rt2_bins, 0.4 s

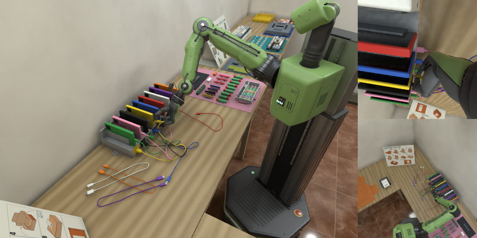R 555 -359 93, 99 2 -11, -12 12 -99, 1, tips 17 35 107, 19 57 108, 7 45 63, -10 43 55. Base. Camera 895 421 789, -40 -66 -63, -84 54 -2

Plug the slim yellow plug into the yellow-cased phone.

0 129 126 126 128 128 128 255 128 128 128 128 128 128 128 128 128 128 128 128 128 128 128
